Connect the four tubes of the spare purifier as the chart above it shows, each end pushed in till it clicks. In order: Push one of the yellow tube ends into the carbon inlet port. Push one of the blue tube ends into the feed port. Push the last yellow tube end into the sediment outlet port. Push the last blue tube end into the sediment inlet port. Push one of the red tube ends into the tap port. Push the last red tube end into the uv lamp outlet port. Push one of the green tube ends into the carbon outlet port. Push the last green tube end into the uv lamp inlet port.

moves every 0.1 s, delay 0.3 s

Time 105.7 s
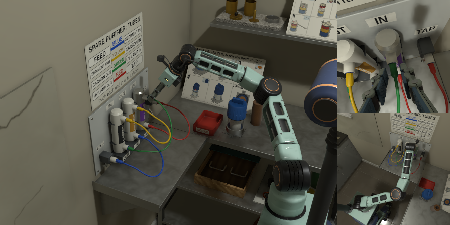C533 R483725641449583523541500591027e598697600

R532478483499500499519
R537480482
R537481482500499500512
R536482482e532495493
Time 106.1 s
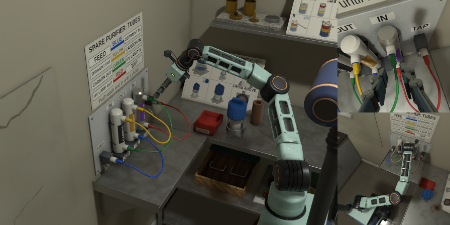C533 R493717636449583524542500591038e609692598

R530485485499500499508e524497494
R520490490
R511495494
R505498498
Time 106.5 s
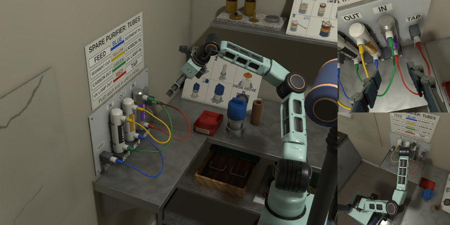C533 R509709628449583524542499591058e623689595

hold
R500500500
hold
hold
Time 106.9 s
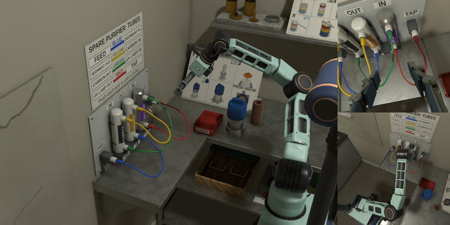C533 R513707626450583523542500591060e625689594

hold
hold
hold
hold
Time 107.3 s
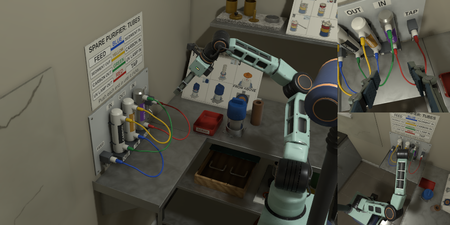C533 R513707626450583523542500591060e625689594

hold
hold
hold
hold
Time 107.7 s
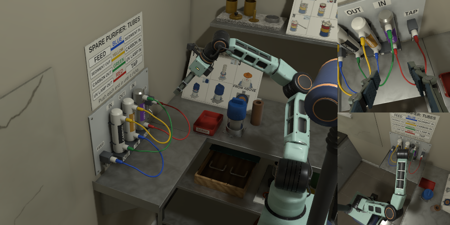C533 R513707626450583523542500591060e625689594

done
